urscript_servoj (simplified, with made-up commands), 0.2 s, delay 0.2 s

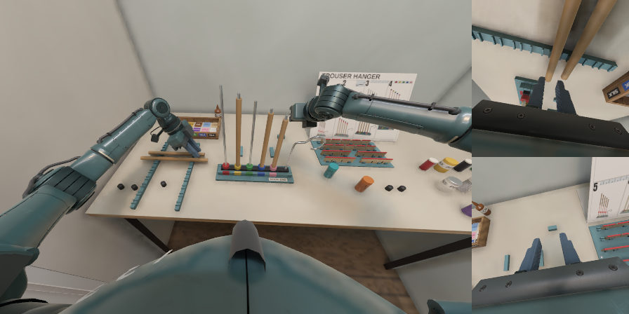R joints 92 45 -97 100 48 -59 -114, 627 -199 967, 74 3 -67, 4 -100 0, 35. L joints 55 33 -46 72 79 -89 117, 556 183 845, 0 -45 -89, 100 1 0, 21. Torso joints 353. Base. Head 3 46. Camera 110 4 1283, 70 3 -72, 5 -100 0
right: servoj([1.6066, 0.7922, -1.6864, 1.7397, 0.8312, -1.0277, -1.9891])
right: rq_move(175)
left: servoj([0.9664, 0.5721, -0.8041, 1.2543, 1.3847, -1.5500, 2.0395])
left: rq_move(207)
set_torso([0.353])
set_base([0.000, 0.000, 0.0000])
set_head([0.0491, 0.7978])

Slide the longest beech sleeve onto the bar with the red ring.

left: servoj([0.9366, 0.5735, -0.8395, 1.2301, 1.3858, -1.4883, 2.0081])
set_base([0.000, 0.000, -0.0002])
set_head([0.0518, 0.7962])
